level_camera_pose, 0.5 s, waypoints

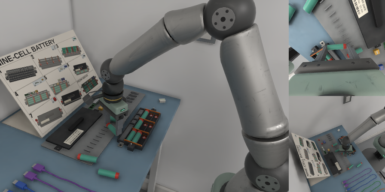R -75 528 607, 0 100 0, -65 0 76, 64. Camera 1379, 4 54 84, 100 -8 0
R481632402500600500435500576064

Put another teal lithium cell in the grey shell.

R504631412500600500516500599055
